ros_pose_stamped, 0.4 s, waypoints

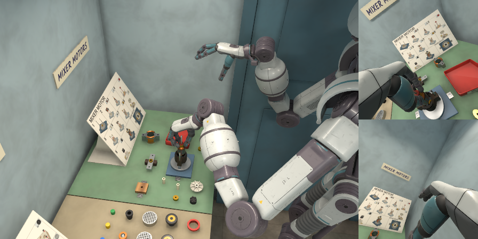R 628 -8 423, 54 21 -81, 82 9 57, 119, tips 21 -14 152, 30 130 154, 6 130 154. L 621 242 152, 0 0 -100, -92 -39 0, 10, tips 21 -42 153, 34 -69 154, 9 -75 155. Base. Camera 86 1158 1156, 40 -66 -63, -85 -52 1
right_pose: {position: {x: 0.6279, y: -0.0078, z: 0.4229}, orientation: {x: 0.620, y: 0.722, z: 0.270, w: 0.144}}
right_gripper: {position: 0.1190}
right_thumb: {thumb_x: 0.0213, thumb_y: -0.0136, thumb_z: 0.1519}
right_index: {index_x: 0.0299, index_y: 0.1298, index_z: 0.1535}
right_middle: {middle_x: 0.0058, middle_y: 0.1304, middle_z: 0.1545}
left_pose: {position: {x: 0.6207, y: 0.2421, z: 0.1523}, orientation: {x: -0.835, y: 0.551, z: -0.002, w: 0.000}}
left_gripper: {position: 0.0101}
left_thumb: {thumb_x: 0.0211, thumb_y: -0.0416, thumb_z: 0.1529}
left_index: {index_x: 0.0339, index_y: -0.0690, index_z: 0.1540}
left_middle: {middle_x: 0.0090, middle_y: -0.0754, middle_z: 0.1545}
base: {forward: 0.0000, left: 0.0000, turn_left: 0.000}

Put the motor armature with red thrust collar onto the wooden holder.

right_pose: {position: {x: 0.6277, y: -0.0079, z: 0.4228}, orientation: {x: 0.620, y: 0.722, z: 0.270, w: 0.144}}
right_thumb: {thumb_x: 0.0213, thumb_y: -0.0135, thumb_z: 0.1519}
right_index: {index_x: 0.0300, index_y: 0.1295, index_z: 0.1536}
right_middle: {middle_x: 0.0057, middle_y: 0.1302, middle_z: 0.1545}
left_pose: {position: {x: 0.6296, y: 0.2681, z: 0.1868}, orientation: {x: -0.835, y: 0.551, z: -0.001, w: 0.000}}
left_gripper: {position: 0.0000}
left_thumb: {thumb_x: 0.0220, thumb_y: -0.0532, thumb_z: 0.1498}
left_index: {index_x: 0.0329, index_y: -0.0652, index_z: 0.1528}
left_middle: {middle_x: 0.0087, middle_y: -0.0689, middle_z: 0.1518}
base: {forward: 0.0000, left: 0.0001, turn_left: 0.000}
